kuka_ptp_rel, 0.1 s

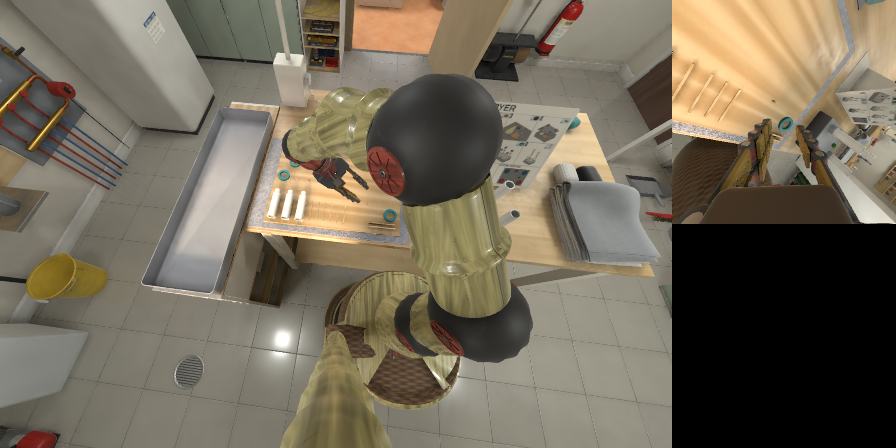R joints -39 6 32 101 -33 69 21, 434 144 137, 4 -61 -79, 59 -62 52, 38. Torso joints 216. Base. Camera 33 198 796, 38 2 -92, 6 -100 0

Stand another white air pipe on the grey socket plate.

PTP_REL {A1 -0.58, A2 -0.84, A3 0.13, A4 0.05, A5 1.59, A6 -1.87, A7 2.62}
